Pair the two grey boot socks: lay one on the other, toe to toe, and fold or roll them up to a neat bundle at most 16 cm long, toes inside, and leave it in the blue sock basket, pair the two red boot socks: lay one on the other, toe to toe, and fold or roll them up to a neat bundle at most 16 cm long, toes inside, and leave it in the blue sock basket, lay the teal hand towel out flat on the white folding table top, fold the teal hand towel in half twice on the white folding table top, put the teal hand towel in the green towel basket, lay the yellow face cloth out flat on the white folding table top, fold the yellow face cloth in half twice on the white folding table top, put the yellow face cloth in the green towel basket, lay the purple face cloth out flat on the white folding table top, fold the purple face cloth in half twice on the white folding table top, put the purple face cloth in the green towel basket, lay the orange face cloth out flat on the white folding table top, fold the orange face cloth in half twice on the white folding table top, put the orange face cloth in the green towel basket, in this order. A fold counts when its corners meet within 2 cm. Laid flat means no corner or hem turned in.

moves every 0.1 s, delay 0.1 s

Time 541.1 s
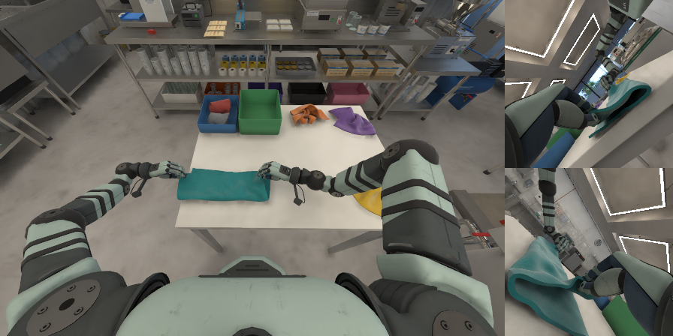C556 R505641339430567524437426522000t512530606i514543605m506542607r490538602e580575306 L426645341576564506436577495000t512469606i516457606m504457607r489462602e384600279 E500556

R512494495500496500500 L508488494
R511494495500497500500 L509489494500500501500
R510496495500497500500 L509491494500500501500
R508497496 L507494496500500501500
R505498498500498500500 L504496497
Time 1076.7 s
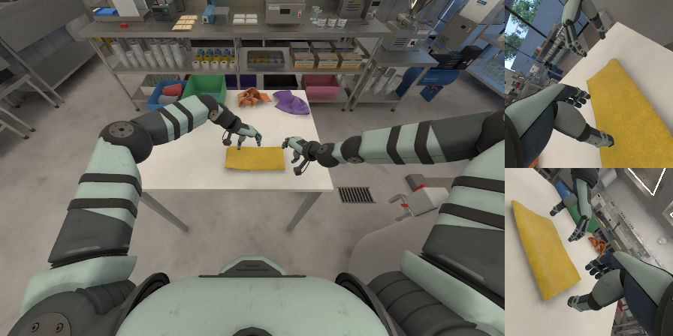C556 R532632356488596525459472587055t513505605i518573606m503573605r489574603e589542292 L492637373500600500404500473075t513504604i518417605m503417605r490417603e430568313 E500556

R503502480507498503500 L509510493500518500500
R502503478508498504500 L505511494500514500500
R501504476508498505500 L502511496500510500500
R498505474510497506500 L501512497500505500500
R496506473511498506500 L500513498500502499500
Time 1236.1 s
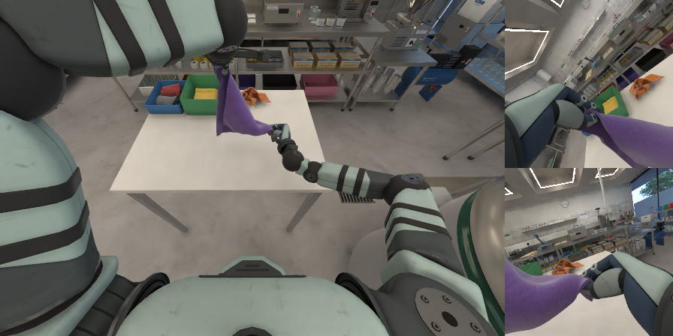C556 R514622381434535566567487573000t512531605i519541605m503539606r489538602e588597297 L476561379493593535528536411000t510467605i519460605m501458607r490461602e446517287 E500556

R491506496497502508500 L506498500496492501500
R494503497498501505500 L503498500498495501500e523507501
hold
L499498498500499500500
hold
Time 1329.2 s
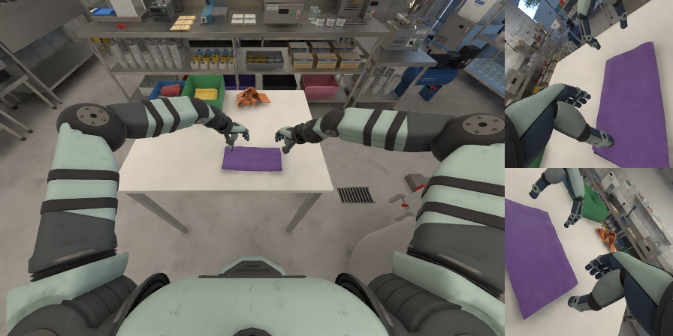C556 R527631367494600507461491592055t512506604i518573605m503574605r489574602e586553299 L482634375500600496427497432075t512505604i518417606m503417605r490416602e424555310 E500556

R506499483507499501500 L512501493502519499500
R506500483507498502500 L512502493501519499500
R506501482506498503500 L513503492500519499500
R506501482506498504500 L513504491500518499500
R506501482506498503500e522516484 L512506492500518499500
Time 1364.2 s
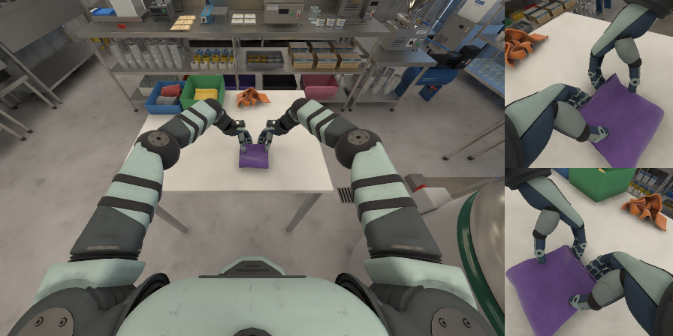C556 R508644377464582455469534589052t513507604i518572605m503571605r490572603e554574313 L489644377535582454466465413052t512492605i518428605m503428605r489428602e442575314 E500556

hold
R500499499 L499500500
R500499502 L499500502
R500500505 L499500504
R501498507e471512500 L499498506
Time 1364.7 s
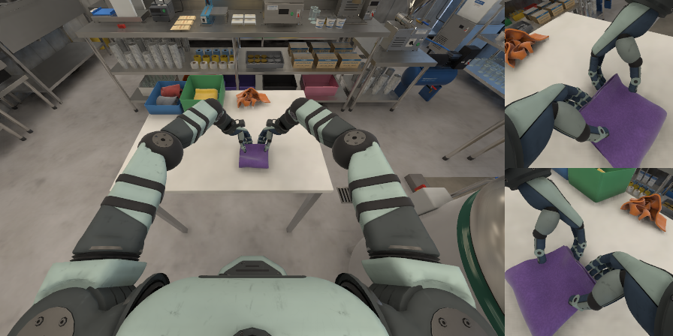C556 R508644378464582455469534589052t513507604i518572605m503571605r490572603e553574313 L489644378535582454466465413052t512492605i518428605m503428605r489428602e444575314 E500556

R502493507e474509499 L498493506
R502487505501499499500e482502500 L497488505
R504486501504496496500e492495500 L497486502503503503500
R504487498507494494500e499491500 L497488499507506507500
R504489497508493492500e505487500 L497489498509508509500
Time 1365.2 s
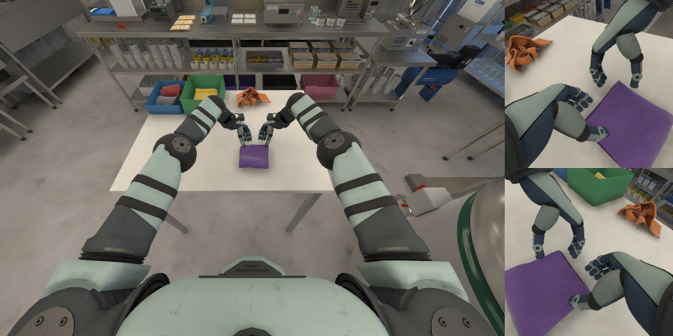C556 R510640382468584457467533588052t513507604i518572605m503571605r490572603e544575313 L488640382531584455464467413052t512492605i518428605m503428605r489428602e451577313 E500556

R504491497508492491500e506486500 L496490497508508508500
R504492496507492491500 L496491496508508508500
R504492496508492492500 L495492496508508508500
R503493496508492492500 L494494496508508508500
R505494496508492492500 L495495496508508508500
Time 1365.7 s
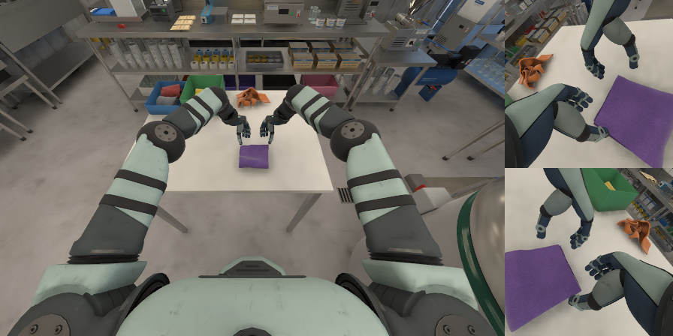C556 R512636382487593466458526587052t513507604i518572605m503571605r490572603e549567313 L486636383512593466456474414052t512492605i518428605m503428605r489428602e448568314 E500556

R506495496509491495500 L494495495509509505500
R507496496510491499500 L493495494510510501500e474494499
R508496495510491501500 L491495495510510498500e467497498
R508495494510490502500 L491496494510509498500e470499497
R509496494510490502500 L490496494510509498500
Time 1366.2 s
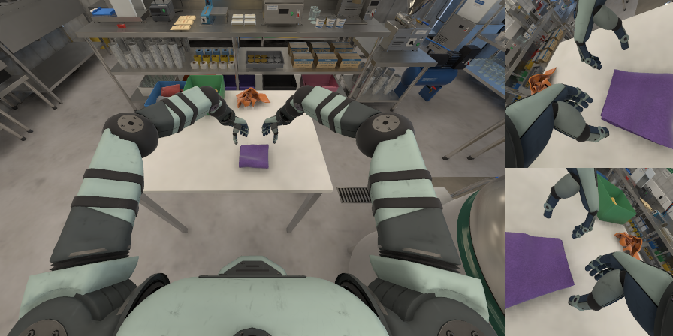C556 R516633381497598482446514583052t513507604i518572605m503571605r490572603e560562311 L482634382503598481443486419052t512492605i518428605m503428605r489428602e435562313 E500556

R510497493510490502500 L490496494510510498500
R509497493510491502500 L491496494510510498500
R510497494510491502500 L490497494510509498500
R509498494509490502500 L491498494510509498500
R509499495509490503500 L491499495509510497500
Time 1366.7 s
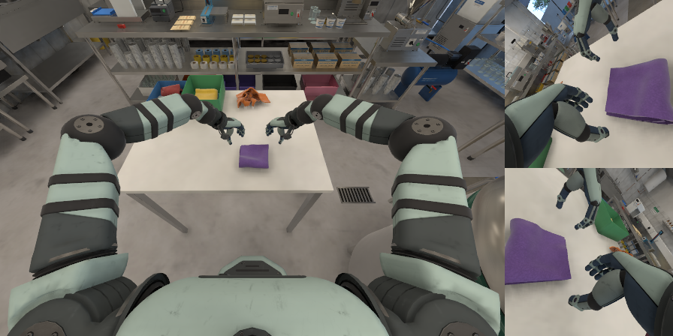C556 R521632379496600500431497573052t513507604i518572605m503571605r490572603e574561307 L477632380504600499430503429052t512492605i518428605m503428605r489428602e420561310 E500556

R508501495507490505500 L492501496507511495500
R509503496506489506500 L492503496506511494500
R508504497505489507500 L493505496505511493500
R508506497505489507500 L493505497505511492500
R507505497505490507500 L494506497505509493500
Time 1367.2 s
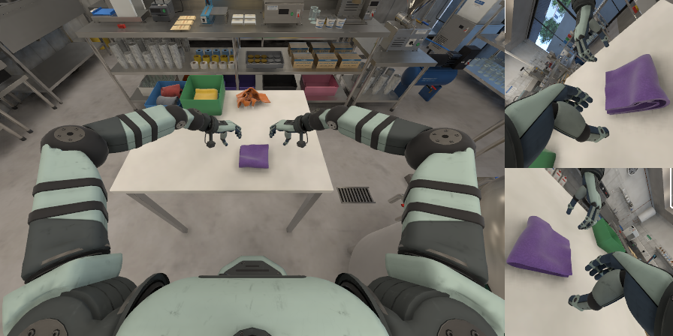C556 R525633378485598510420482557052t513507604i518572605m503571605r490572603e584564303 L473633379515598509418518445052t512492605i518428605m503428605r489428602e410564307 E500556

R506506497504492506500 L496505497504508494500
R504503498503494504500 L497504498502506496500
R502502498502496502500 L498502499502504497500
hold
hold
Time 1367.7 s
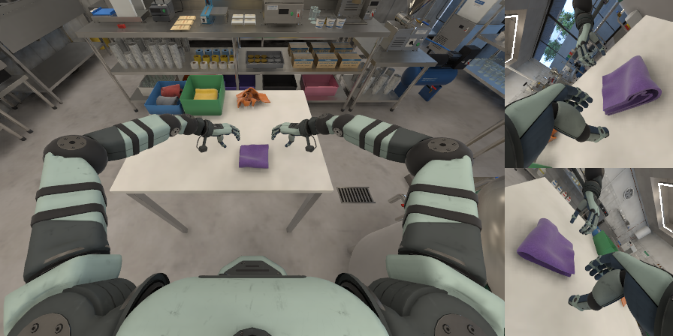C556 R527636377476596513415473546052t513507604i518572605m503571605r490572603e587569302 L472636378524596513415527456052t512492605i518428605m503428605r489428602e407570305 E500556

hold
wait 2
L500499500
R499499499
hold
hold
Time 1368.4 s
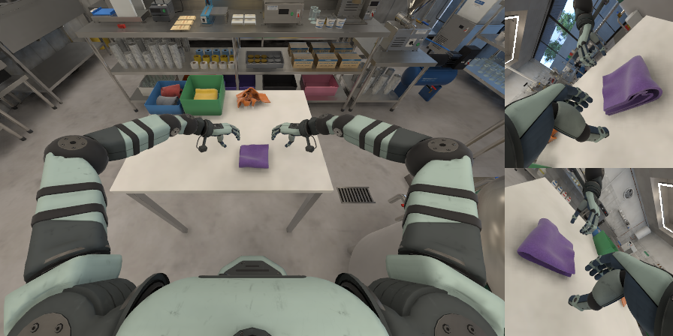C556 R526636378476596513415473546052t513507604i518572605m503571605r490572603e587569302 L472636379525596513415528456052t512492605i518428605m503428605r489428602e407570306 E500556

hold
R501499497500501501500t500497500i500503500m500504500r500504500 L502499499500501501500
R502497493500502501500t500493500i500507500m500507500r500507500 L505498498499502501500
R505496488500505501500t500490500i500510500m500510500r500510500 L510497497499504502500
R507494484501507501500t500491500i500508500m500508500r500508500 L514497495499507503500
R509493479501509501500e521500484 L517497494499509504500
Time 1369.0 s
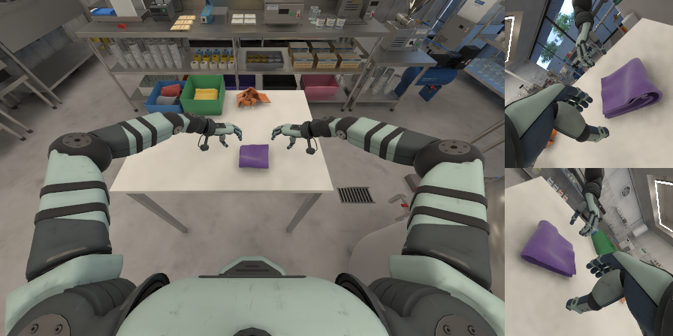C556 R528635374476596515418472550068t513499605i518580605m503579605r490580603e590569300 L475635378523597511412525460052t512492605i518428605m503428605r489428602e409569306 E500556

R509493477500510501500t500498500e523500481 L519497494498509504500
R509495476500510501500 L519498494498509505500
R509495476501510502500 L519498494499509505500
R508498475502510502500 L519499493499510505500
R507499475503510503500 L519500492499510505500
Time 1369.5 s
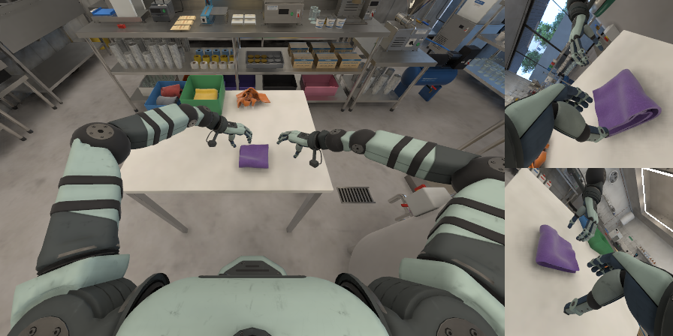C556 R532632363477595521429469564074t512496605i518582605m503582605r490583603e602568289 L484635375516599505405517475052t512492605i518428605m503428605r489428602e419566310 E500556

R506501474504510504500 L521503491499510506500
R504502473505509505500 L522505490499510506500
R502501473506509505500 L522507490499510506500
R500501473506509505500 L519508491500510506500
R498502473505509505500 L514509493500510506500
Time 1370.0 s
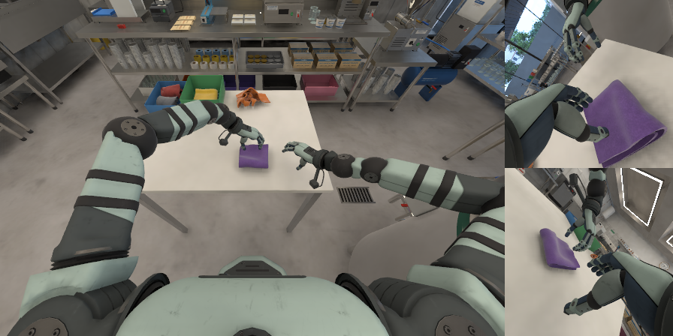C556 R534632350474591533444458571074t512496605i518582605m503582605r490583603e611572276 L495637371506600500400506493052t512492605i518428605m503428605r489428602e433565313 E500556

R497502473505509505500 L509509496500509505500
R496503474506507505500 L504509497500506503500
R495505475507504504500 L500509498
R493505478507503503500 L499509498500501500500
R493505481506503503500 L499508499
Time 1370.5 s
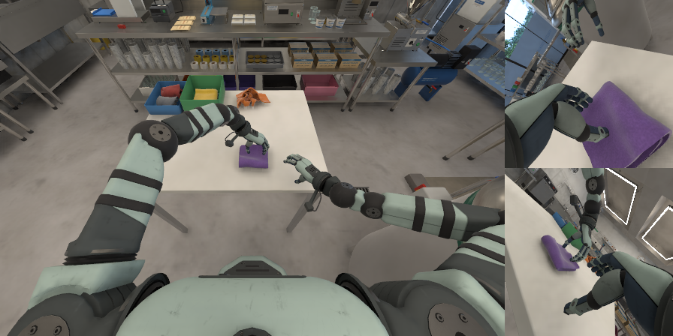C556 R533634337472584546457446572074t512496605i518582605m503582605r490583603e615579268 L499642370500600500400500504052t512492605i518428605m503428605r489428602e443568314 E500556

R495504486504502503500 L499505499
R497503491502501502500 L499503499
hold
R498500498501500500500
hold
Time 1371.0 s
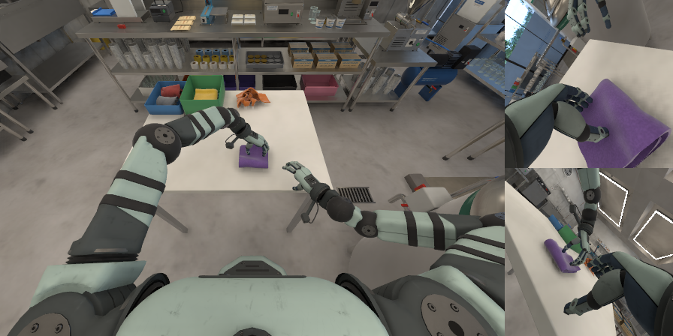C556 R531636332471581551461441571074t512496605i518582605m503582605r490583603e615584268 L499645370500600500400500504052t512492605i518428605m503428605r489428602e444570314 E500556

hold
hold
R499499499
L498499498
R498499499
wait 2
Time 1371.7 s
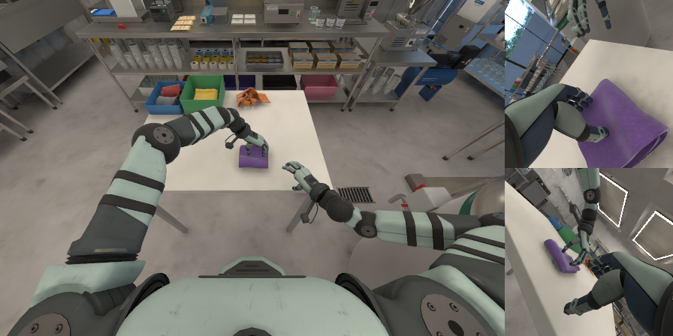C556 R531636332471581551461441570074t512496605i518582605m503582605r490583603e615585268 L499645370500600500400500504052t512492605i518428605m503428605r489428602e444570314 E500556

hold
L499501498
L499502498
L498503498
L498504499
L499504499
L499504499
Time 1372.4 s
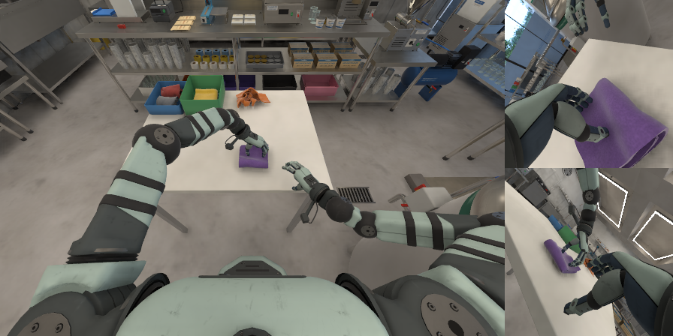C556 R531636332471581551461441570074t512496605i518582605m503582605r490583603e615585269 L498646370500600500400500504052t512492605i518428605m503428605r489428602e444571314 E500556

L499504498
L499505498500501499500
Lt500501500
L499498499500500500500
hold
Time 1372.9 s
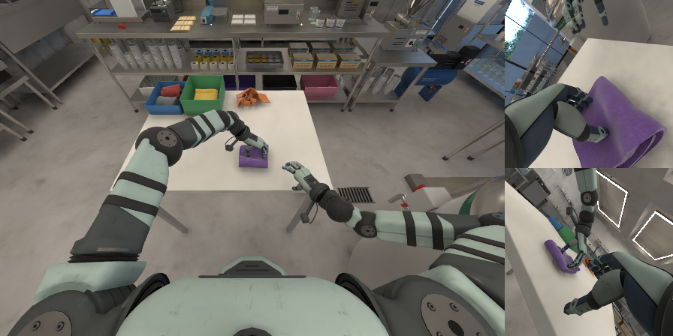C556 R531636333471581551461441570074t512496605i518582605m503582605r490583603e615585269 L498648370501600500400501505052t513493605i518428605m503428605r489428602e444572315 E500556

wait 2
Li499500500
hold
L499500498500499500500t499503499i499498500m500498500r500498500
L499500497500498500500i500497500m500497500
L499500496500496500500
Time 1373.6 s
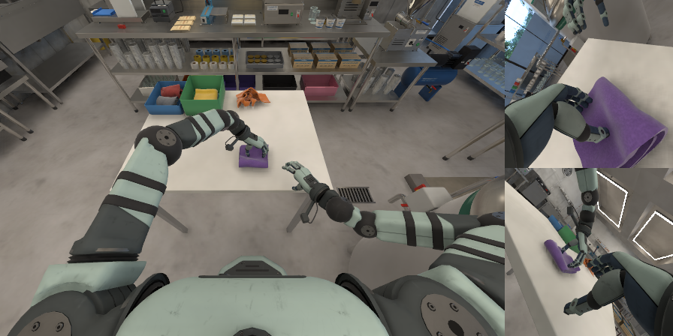C556 R531636332471581551461441570074t512496605i518582605m503582605r490583603e615585269 L498647370500600500400500504053t513493605i517428605m503428605r489428602e444571315 E500556

L499500493500492500500
L498500492500489500500t501502500m500498500
L498500490500487500500
L499500490500486500500t501502501
L499500489500485500500i501499500
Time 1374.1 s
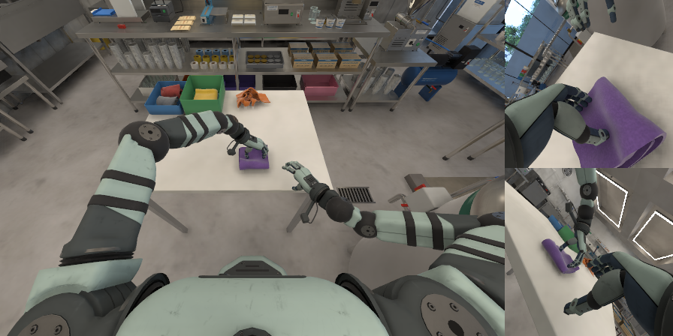C556 R531636332471581551461441570074t512496605i518582605m503582605r490583603e615585269 L498647367500600500401500489057t512495604i517426605m503426605r489426602e437568314 E500556

L499500490500485499500m500499501
L498500490500485499500t501501500
L498500490500485500500t502501500
L498501490500485500500t501498500i500502500m500501500r500502500
L499500490500486500500t501493500i500505500m500503499r500506500
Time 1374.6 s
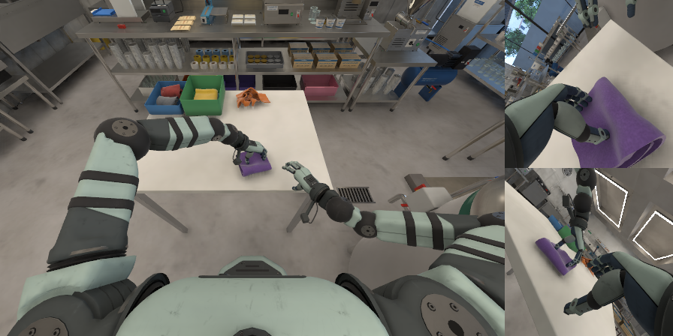C556 R531636332471581551461441570074t512496605i518582605m503582605r490583603e615585269 L498647362501600500408501462057t512495605i518425605m503425606r489426602e429565313 E500556

L499500490500485500500t501489500i500507500m500504499
L499501490500485500500t501492500r500505500e494502499
L499501490500486500500i500505500m500504500r500505500e495502499
L499500490500486500500r500506500e499501500
L499500490500485500500i500503500m500503501
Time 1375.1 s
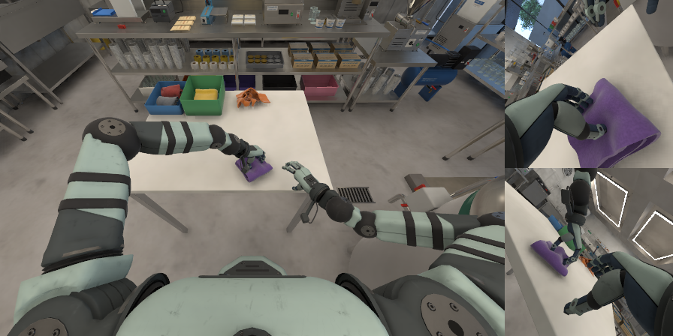C556 R531636333471581551461441570074t512496605i518582605m503582605r490583603e615585269 L498647358501600500421501439044t512487605i518431605m503430605r489432602e425564312 E500556

L499500490500485500500t501500500i500503500m500503500r500504500
L499501490500485500500r500503500
L499501490500485500500m500502500r500503500
L499501490500485500500
L499500490500486500500
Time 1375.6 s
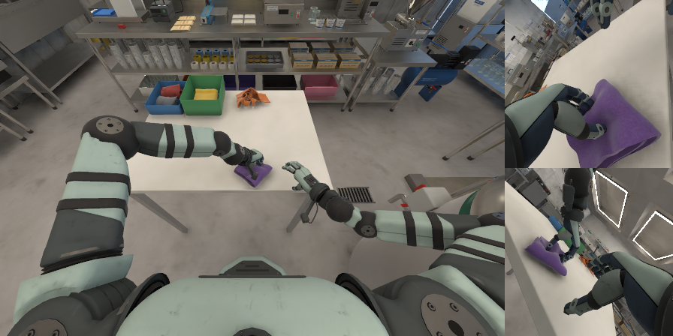C556 R531636333471581551461441570074t512496605i518582605m503582605r490583603e615585269 L498647353501600501441501419040t512486605i518434605m503433605r489438602e426563312 E500556

L499500490500485500500m500501500r500502500
L499501490500485501500
L499501490500485501500e515504503
L499500490500485500500m500501500
L498501490500485500500
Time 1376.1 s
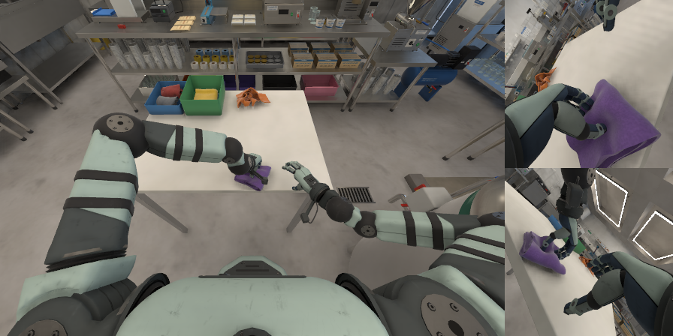C556 R531636333471581551461441570074t512496605i518582605m503582605r490583603e615585269 L497647349501600502464502407040t512486604i518434605m504434605r489440603e432562313 E500556

L499501490500485500500
L499501490500485500500i500502500
L499501490500486500500
L499501490499487501500
L499501492499489501500m500501500e520496499
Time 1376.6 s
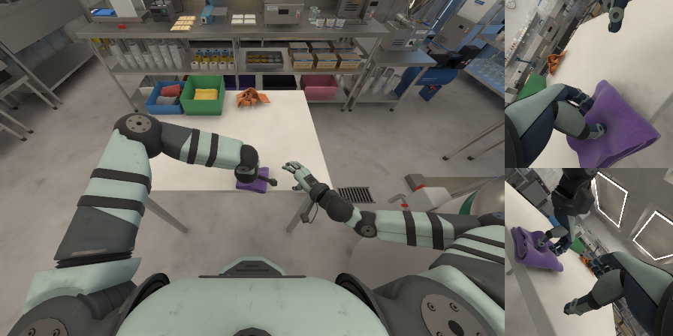C556 R531636333471581551461441570074t512496605i518582605m503582605r490583603e615585269 L497647344501600502490502401039t512486604i518435605m504435605r489440603e440563314 E500556

L499501495500492500500e517495499
L499501497500495500500e511497499
Lr500501500e506498499
hold
hold
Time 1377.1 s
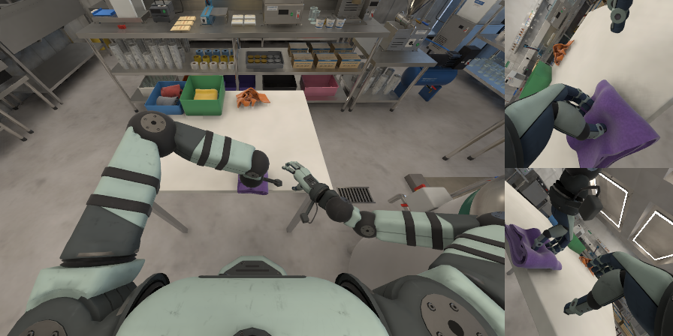C556 R530636333471581551461441570074t512496605i518582605m503582605r490583603e614585269 L497647342500600502502502400038t512486604i518436605m504435605r489440603e447561313 E500556

Lt500499500
Lt500501500r500500499
Lt500504500i500496500m500496500r500494500
Lt500509500i500491500m500491500r500488500e505496499
Lt500510500i500489500m500489500r500485500
Lt501510500i500490500m500491500e506493498
L500500499499499500500t501508500i500493500m500494500
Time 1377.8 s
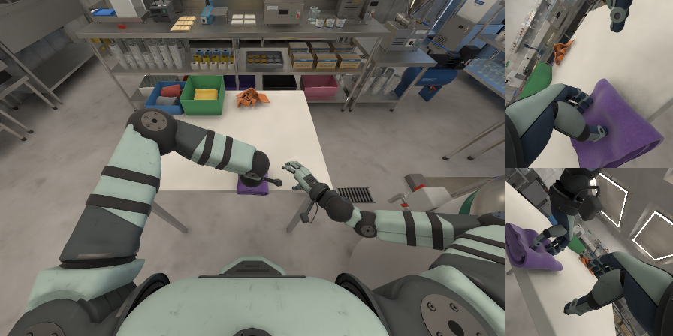C556 R531636333471581551461441570074t512496605i518582605m503582605r490583603e615585269 L497647342500600502502502400051t512492605i518429605m504428605r489430603e448559313 E500556

Lm500496500r500497500
Lt501505499i500497499m500497500
Li500499499
Lt500497500i500501500m500501500r500502500
Lt500489501i500506501m500504500r500505500
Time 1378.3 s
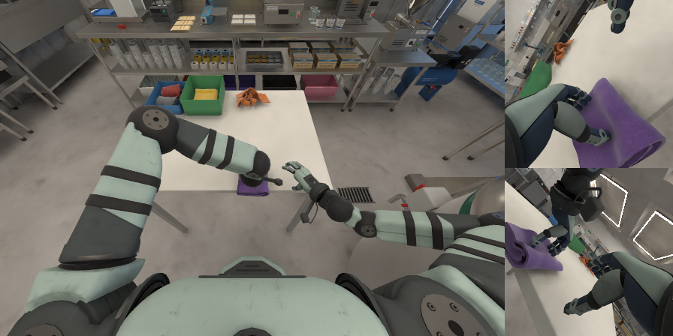C556 R530636333471581551461441570074t512496605i518582605m503582605r490583603e615585269 L497647342500600501503501400063t513498604i518422605m504423605r489424602e449558312 E500556

Lt500487500i500507501m500505500
L499500499500499500500t501491500i500505500r500504500
Li500503500m500503500r500504500
Lt500498500i500503500m500504500r500505500
Lt500499500r500505500
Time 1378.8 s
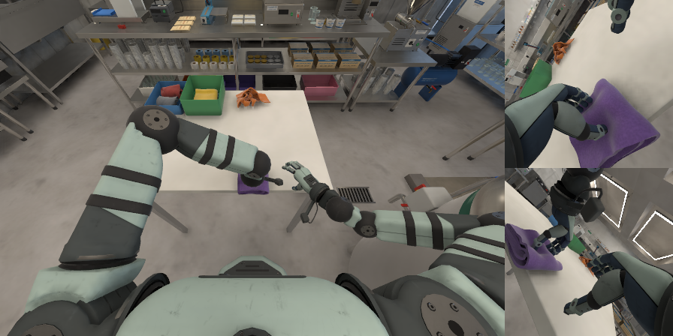C556 R531636333471581551461441570074t512496605i518582605m503582605r490583603e615585269 L497647342500600501504501400048t513488604i518428605m504427605r489429602e449558312 E500556

Lm500503500
Lr500503500
Lt500499500m500502500
Lt500501500i500500499m500501500r500501500
Lt500505500i500497500m500497500r500495500
Lt500509500i500493500m500492500r500489500
Lt500511500i500492500m500491500r500487500
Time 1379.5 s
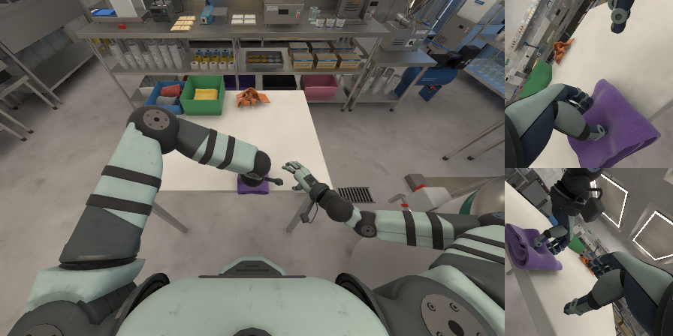C556 R530636333471581551461441570074t512496605i518582605m503582605r490583603e615585269 L497647342500600501504501400047t513489605i518429605m504430605r489434602e449558312 E500556

Lt500510500i500493500m500492500
L499499499t500508499m500495500
Li500497499m500496500
L499499499501500500500t500505499
L499498499i500499500
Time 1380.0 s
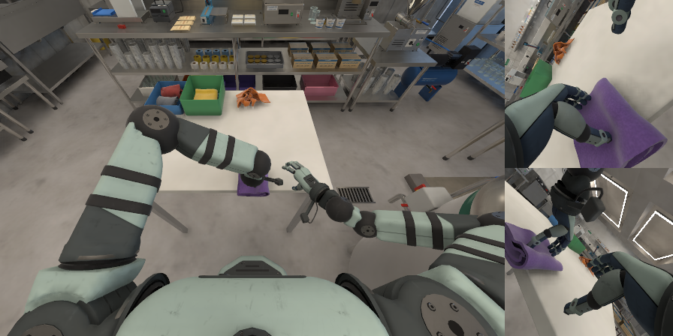C556 R530636333471581551461441570074t512496605i518582605m503582605r490583603e615585269 L497647342500600501504501400067t512500604i518420605m504420605r489421602e449557312 E500556

L500496499t501503500i500501500
L500495499m500502500
L499494499t501500500i500502500
L499494499t500497500
L499494499
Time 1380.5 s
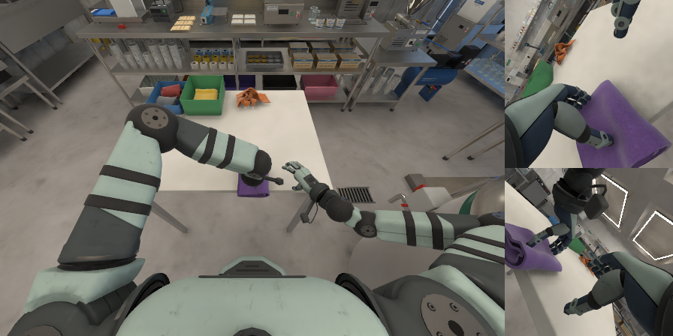C556 R530636333471581551461441570074t512496605i518582605m503582605r490583603e615585269 L497645342500600502504502400071t513504604i518421605m504420605r489421602e449556312 E500556

L499492499501501500500
L497488499502504500500
L495486499503506500500
L495485498503506500500
L496487498503504500500
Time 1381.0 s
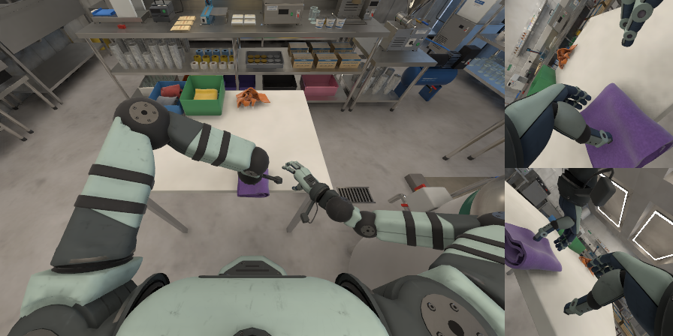C556 R530636333471581551461441570074t512496605i518582605m503582605r490583603e614585269 L496640342500600504499504400067t513501604i518422605m504421605r489421602e447552311 E500556

L498493498502502500500
L499498499
hold
hold
hold
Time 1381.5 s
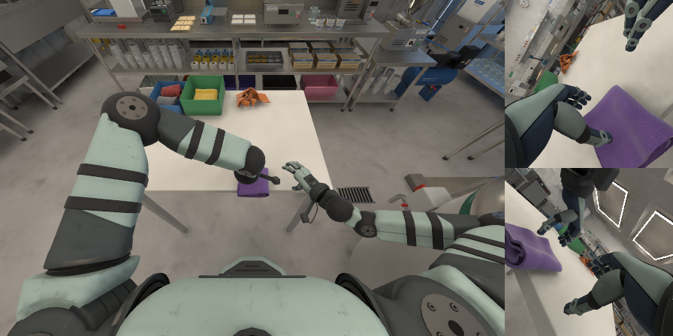C556 R531636333471581551461441570074t512496605i518582605m503582605r490583603e615585269 L496637342500600507495507400067t513501604i518422605m504421605r489421602e445550311 E500556

R498499498t500499500i500501500m500501500r500502499 L497499498501502500500
R497499498t500496499i500505499m500505500r500505499 L495499496501504499500t500503500i500496500m500497500r500496500e490503501
R495500497501500500500t500495499 L492498493503506499500t500507500i500495501m500493500r500492500e483502501
R493500497 L489499491505509498500t500508499i500494500m500492500r500492500e478501500
R490500495501500501500t500498500i500501500 L486499490506512498500t500505500i500495500r500494500
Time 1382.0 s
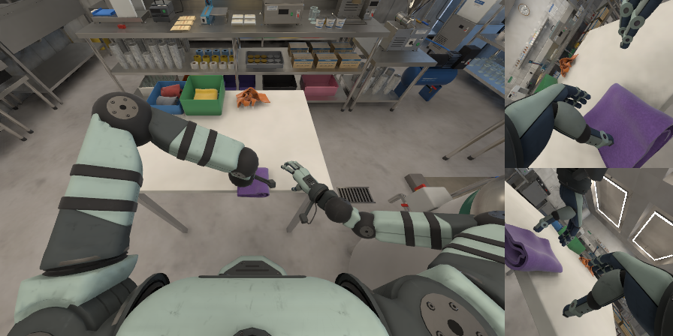C556 R529636332471580552461440570081t512492604i518587604m503587605r490587602e614585270 L494637340502599510488510401076t513505604i518417606m503416605r489416603e441550311 E500556

R489499495 L486498488507514498500
R487500494502500500500 L487499487507515498500
R486499494502500500500 L489499487507515497500
R486500493502500501500 L491500487507515497500
R486500493 L493500487507514497500
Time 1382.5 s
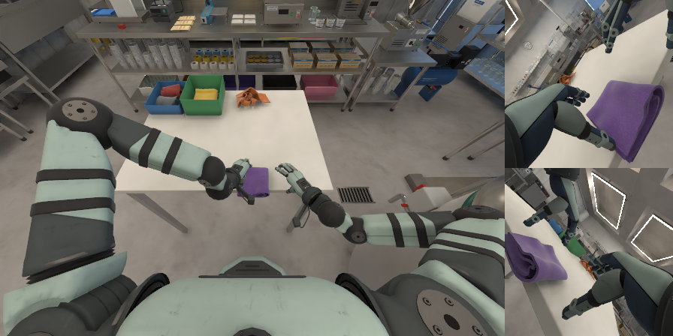C556 R524636330470579554461438568081t512491604i518587605m503587605r490588602e611590274 L488636335510597522465524409081t513509604i518413605m503413605r489412603e424551309 E500556

R485501493502501501500 L496500488508512496500
R485501493502501501500 L499500488509509495500
R485502493502500501500 L503501488509507494500
R486502493502500501500 L503501490508504494500e473548488
R486503493503500501500 L503501491508503494500e482553489
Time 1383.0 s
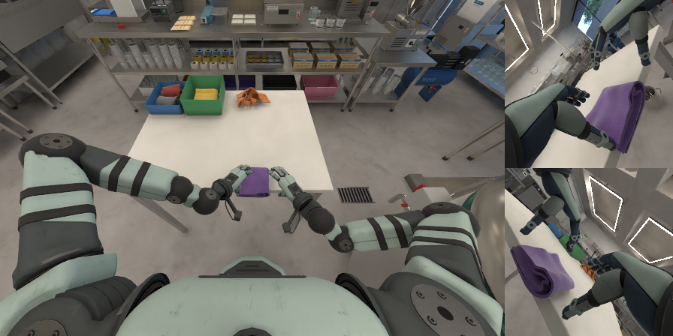C556 R516637327468577556463436567081t512491604i518587605m503587605r490588602e605598280 L487637329521592533452539421081t513508604i518413605m503413605r489412603e403566303 E500556

R486504493 L501502491509502495500e490557488
R485506493503500501500 L500506491511502493500e497563487
R483507492503500502500 L499510491513502492500e502565482
R486511493504500502500e485525497 L498513493515500491500e503558480
R491515496505500502500e491522490 L499515496514499492500e505545481
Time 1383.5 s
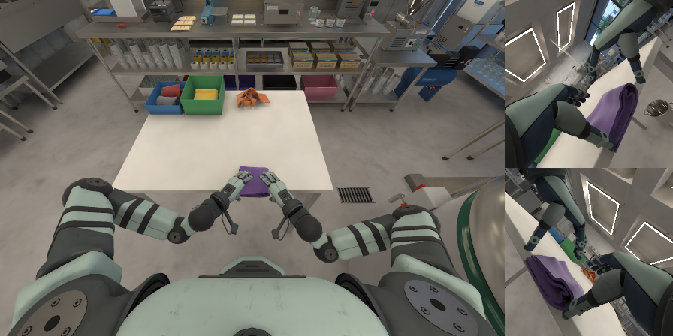C556 R508640324466573560464432563081t512491604i518587605m503587605r490588602e597609282 L487641325531583547455556431081t513508604i518413605m503413605r489412603e397595296 E500556

R496519499505500503500e494517490 L500518497512499493500e505536482
R498520500504500503500 L501519498510498494500e505532481
R498517501503500502500 L500515498508498495500e504524484
R498511500 L500510498505499497500e502514489
R500505500 Le501507495
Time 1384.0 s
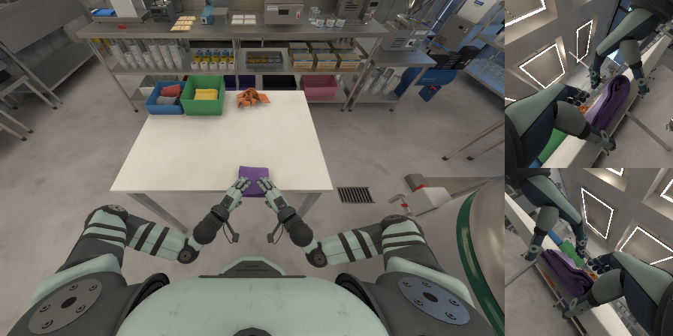C556 R506649324464567565467426558081t512491604i518587605m503587605r490588602e593618279 L486650325538569561463572441081t513508604i518413605m503413605r489412603e399614287 E500556

hold
hold
R500500499
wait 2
L500500500
L501500500
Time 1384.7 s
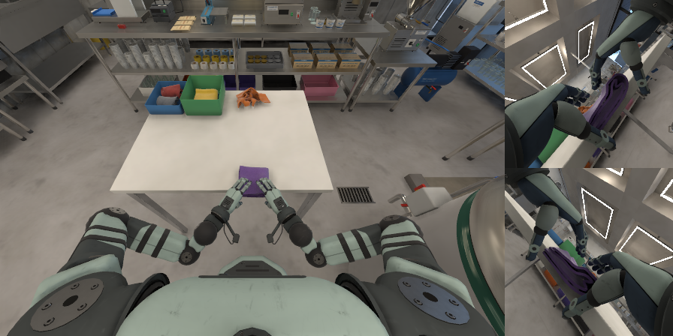C556 R506650324464567565467426559081t512491604i518587605m503587605r490588602e593618279 L487650325538569562464573442081t513508604i518413605m503413605r489412603e400616285 E500556

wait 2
L500500499
hold
R500500500 L500500500
R500500502 L500500501501500499500e499502497
R500500504 L501500504501499499500e500504496
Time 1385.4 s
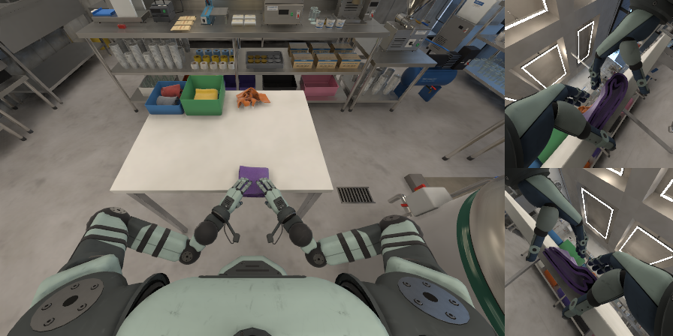C556 R506650325464567565467426559081t512491604i518587605m503587605r490588602e592618279 L487650325538569562464573442081t513508604i518413605m503413605r489412603e400616286 E500556

R500500507501501500500 L501500507501498499500e501504496
R499500510 L502499509501498499500e503503499
R498500511500501501500 L502499510501498499500e504502502
R497498511 L502499510
R497496510 L502497510
